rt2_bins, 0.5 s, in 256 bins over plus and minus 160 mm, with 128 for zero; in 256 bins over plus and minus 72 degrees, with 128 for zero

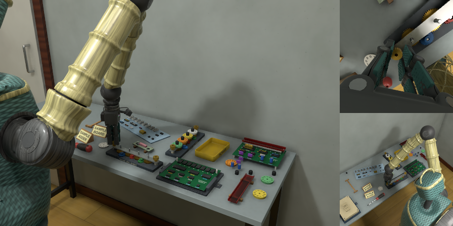R 542 -93 64, 0 2 -100, -90 -43 -1, 20. Base. Camera -484 -908 715, 82 43 -38, 46 -89 0

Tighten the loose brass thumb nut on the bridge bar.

0 127 129 128 128 128 128 231 128 128 128
